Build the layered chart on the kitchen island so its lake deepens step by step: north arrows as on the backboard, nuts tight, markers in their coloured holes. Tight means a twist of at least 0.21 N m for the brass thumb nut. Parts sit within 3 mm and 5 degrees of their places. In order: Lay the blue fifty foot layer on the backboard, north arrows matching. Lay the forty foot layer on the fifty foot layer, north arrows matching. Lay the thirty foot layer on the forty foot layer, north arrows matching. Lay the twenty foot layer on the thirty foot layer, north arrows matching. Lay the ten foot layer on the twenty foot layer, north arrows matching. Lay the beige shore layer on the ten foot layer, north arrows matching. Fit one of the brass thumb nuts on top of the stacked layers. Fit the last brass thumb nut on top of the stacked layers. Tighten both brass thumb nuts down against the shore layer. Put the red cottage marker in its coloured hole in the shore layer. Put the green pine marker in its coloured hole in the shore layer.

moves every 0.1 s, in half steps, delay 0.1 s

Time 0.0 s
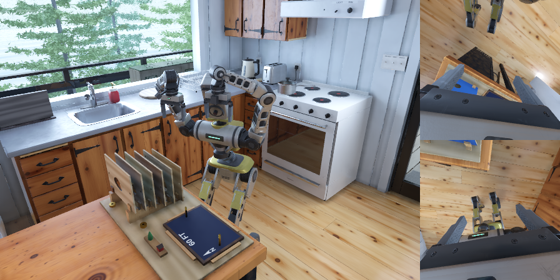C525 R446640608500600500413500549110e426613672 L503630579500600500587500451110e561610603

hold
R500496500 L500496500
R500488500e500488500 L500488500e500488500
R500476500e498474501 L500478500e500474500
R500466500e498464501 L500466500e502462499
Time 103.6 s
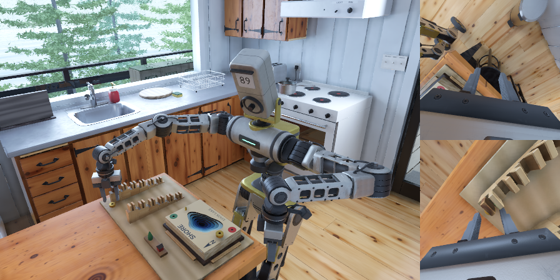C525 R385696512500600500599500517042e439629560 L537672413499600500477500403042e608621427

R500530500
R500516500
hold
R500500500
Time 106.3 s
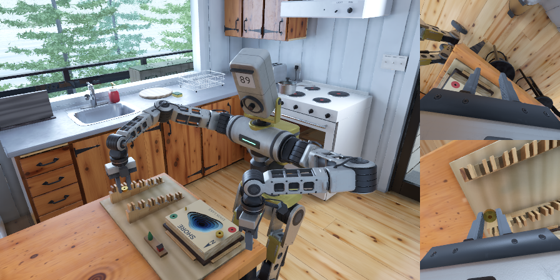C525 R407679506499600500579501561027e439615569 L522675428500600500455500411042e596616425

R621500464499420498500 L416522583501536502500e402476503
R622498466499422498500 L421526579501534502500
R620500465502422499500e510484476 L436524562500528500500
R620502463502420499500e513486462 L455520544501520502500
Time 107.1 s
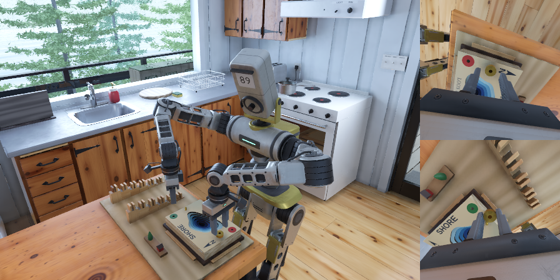C525 R458681490500600500473500596027e443610560 L500682449500600501429500430042e567611426

R533508484500476500500
hold
R500500500
hold
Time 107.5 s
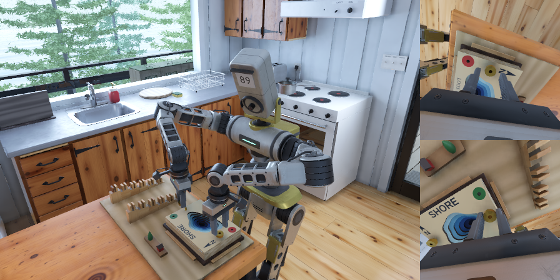C525 R464683487500600500458500591027e445611554 L500682449500600501429500430042e567611426

hold
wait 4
R508506504 L500508500
R515510507 L500516500
R516512509 L500520500
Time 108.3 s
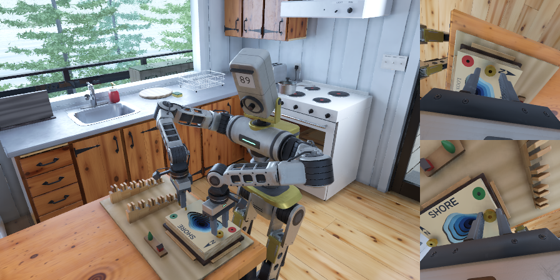C525 R465683487500600500459500591027e445611554 L500683449500600501429500430042e567611426

R513512505 L500520500
R507514503 L499520498
R503512500 L499518498
R500510500 L500512500
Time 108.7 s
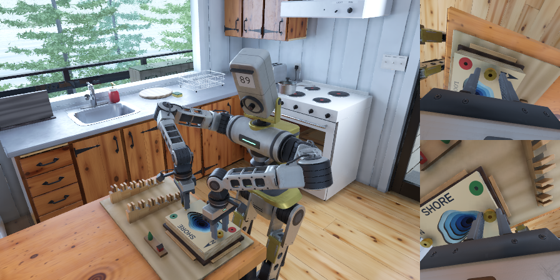C525 R467686489500600500459500591027e445612554 L500687449500600501429500430042e566613426

R500510500
L500500500
R500502500
hold
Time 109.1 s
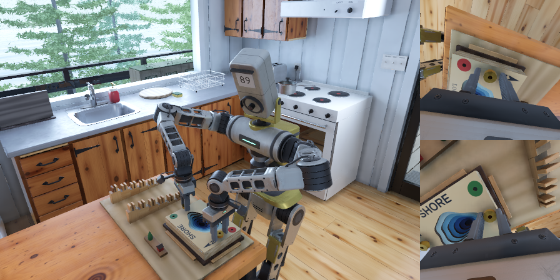C525 R468688489500600500459500591027e444613554 L500689449500600501429500430042e565614425

hold
L500500500498500501460
L500500500498500501460
L500500500500500500460
L500500500500500500490
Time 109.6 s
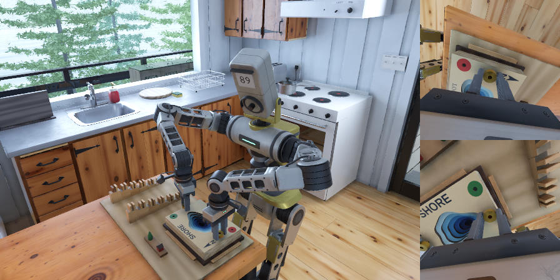C525 R468688489500600500459500591027e444613554 L500689449499600500429500430026e566614425

R500502500 L500500500500500500490
R500506500 L500502500500500500490
R500508500500524500500 L500502500500524500500
R500504500500568500500e506488498 L500504500500568500500
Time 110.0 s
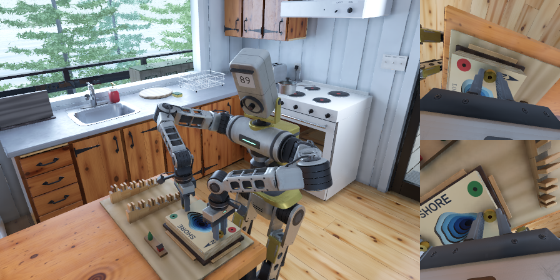C525 R468689489500600500459500591027e444613554 L500689449499600500429500430026e566614425

R500504500500598500500 L500504500500598500500
R500504500500608500500 L500504500500608500500
R500504500500610500500e509480496 L500504500500610500500e499506498
R500504500500612500500 L500504500500610500500
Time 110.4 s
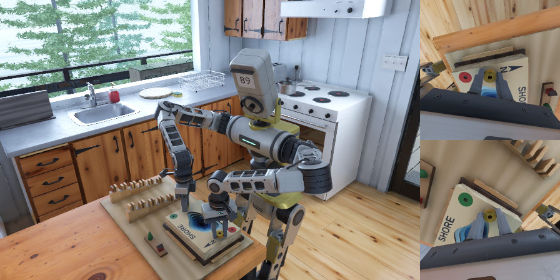C525 R468689488500600500520500598027e446610553 L500689449499600500401499486026e566616425

R500504500500612500500 L500504500500610500500
R500504500500610500500e515476494 L500504500500610500500
R500504500500610500500 L500504500500610500500
R498504501500610500500 L500504500500610500500
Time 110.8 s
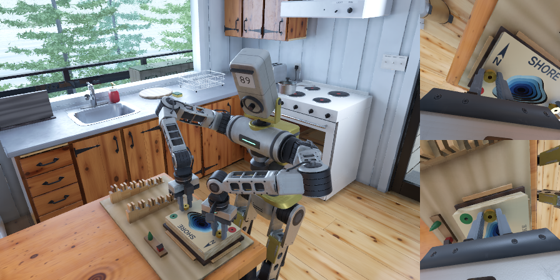C525 R468689488500600500586500552027e448605552 L500689449499600500422500563026e566618424

R498504501500610500500 L502504499500610500500e502502499
R498504501500610500500 L502504499500610500500
R498504501500610500500e524472488 L502504499499610498500
R498504501502610499500e514484492 L502504499499610498500
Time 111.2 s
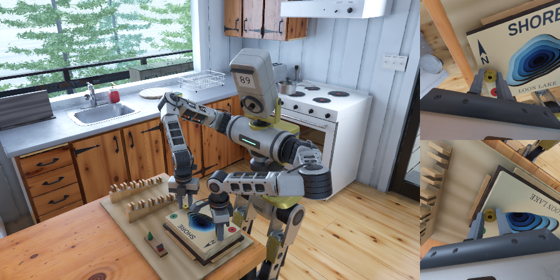C525 R468689488500600499596500472027e452601551 L500689449499600500494500600026e566620424

R498504501502610499500e507494495 L502504499500610500500
R498504501500610500500e502500499 L502504499500608500500
R498504501500610500500e500502500 L502504499499608498500
R498504501500612500500e499502498 L502504499499610498500
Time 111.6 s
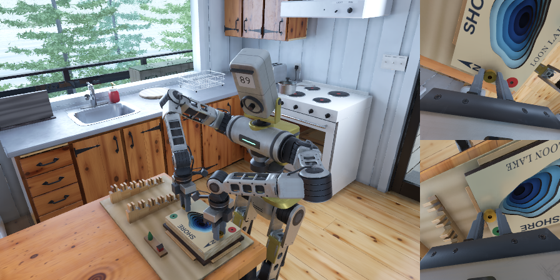C525 R467689488500600500545500411027e454598550 L500689449499600500569501573026e566621423

R498504501500612500500e497502500 L502504499500610500500
R498504501502610499500 L500504497502610499500
R500504503502608499500 L500504497502610499500
R501504502500610500500 L500502497500610500500
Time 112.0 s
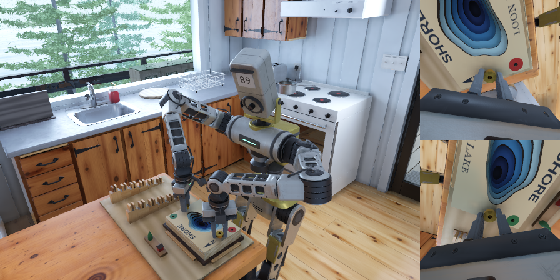C525 R467689489500600500465500406027e455597549 L500689449500600500600500499026e566623423

R501504502500586500500 L500502497500584500500
R498504501502542499500 L500502497500540500500
R498504501502510499511 L499502498500510500512
hold
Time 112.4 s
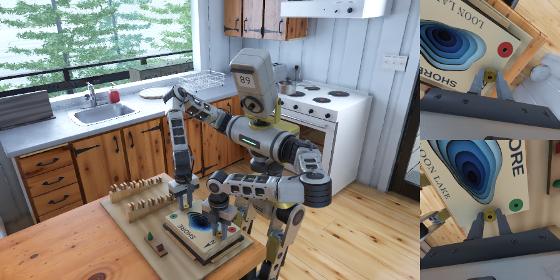C525 R467689489500600499419500442027e459593548 L500689449500600500583500444026e566625423

R500502500
hold
hold
L500500500
hold
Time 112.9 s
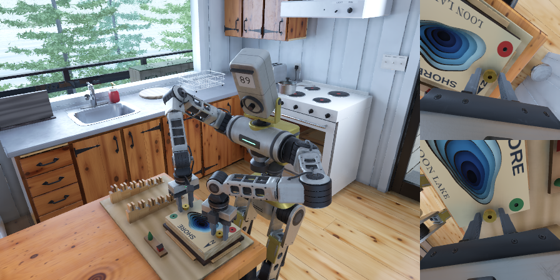C525 R467689489500600500418500442038e459593548 L500689449500600500583500444038e566625423

hold
R500500500500454500500 L500500500500456500500e501488502
R502500499500408500500 L500500500500410500500
R500502500500392500500 L500500500499392498500
R500502500500392500500 L500500500499390498500
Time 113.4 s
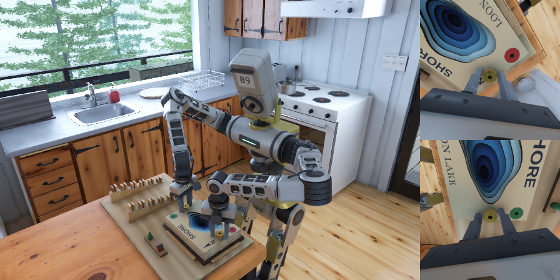C525 R468689489500600500451500413038e456596549 L500689449500600501599500483038e566623423

R500500500498392501500 L500502500498390501500
R500500500498392501500 L500502500498392501500e503492500
R500500500500392500500 L502500499500392500500
R500502500500390500500 L500500500500390500500
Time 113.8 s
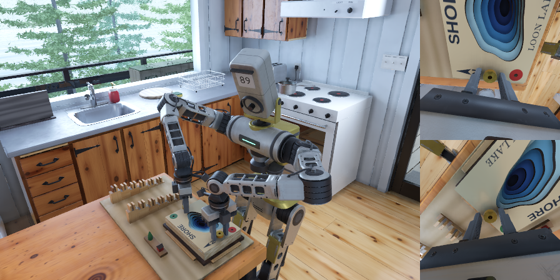C525 R468689489500600500530500405038e451602551 L500689449500600500580500561038e566622423

R500500500500390500500 L500500500500390500500e501490502
R500500500500392500500 L500500500500392500500
R500500500500392500500 L500500500500392500500
R500502500500390500500 L500500500500390500500
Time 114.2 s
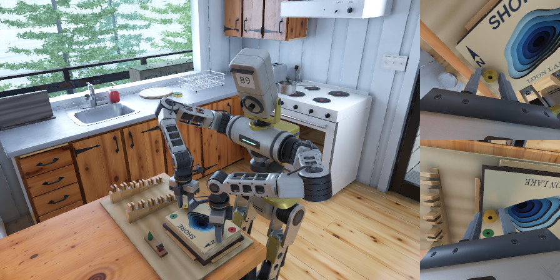C525 R467689489500600500590500457038e447608552 L500689449500600500510500600038e566621423

R500502500500390500500e492516503 L500500500500390500500e498488504
R500500500500392500500 L500500500500390500500
R500500500500392500500 L500500500500392500500
R500500500500392500500 L500500500500392500500
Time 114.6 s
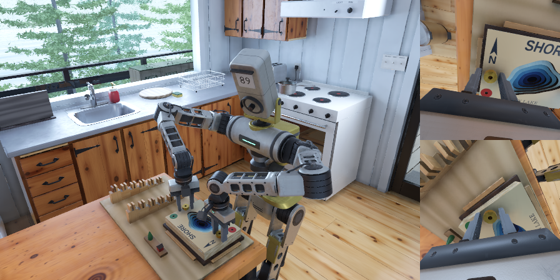C525 R467690489500600500593500537038e445612553 L500689449500600500433500574038e566619424

R500500500500390500500e494512502 L498500501500390500500e496484505
R500502500500390500500 L498500501500390500500
R500502500500392500500 L500500500499392498500
R500500500500392500500 L502500499499392498500
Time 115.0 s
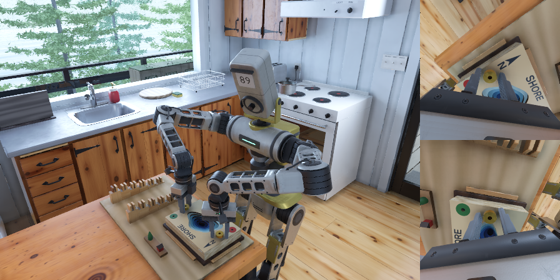C525 R467690489500600500536500593038e443615554 L500689449499600500400499502038e566617425

R500500500500390500500e495512503 L500500500500390500500
R500500500500398500500 L500500500500398500500
R500500500500436500500 L500500500500436500500
R500500500500478500462 L500500500500478500462
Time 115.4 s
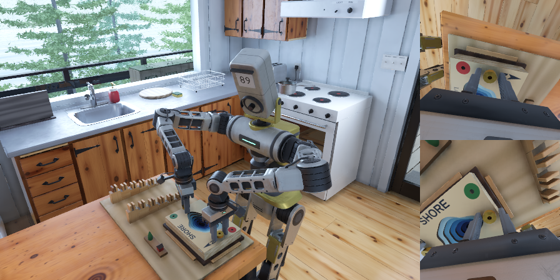C525 R467690489500600500462500593038e442619554 L500689449500600500426500433038e565615425

hold
L500500500500500500500
hold
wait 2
R500500500502546499500 L500500500500546500500
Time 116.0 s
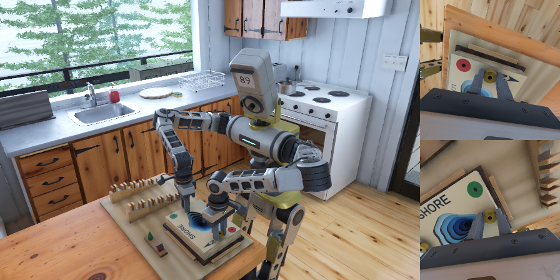C525 R467690489500600500459500591027e442619555 L500689449500600500429500430027e565615425

R500502500502590499500e505486497 L500500500500592500500e502504499
R500502500500608500500 L500500500500608500500
R500502500500608500500 L500500500500608500500
R500502500500608500500 L500500500500610500500
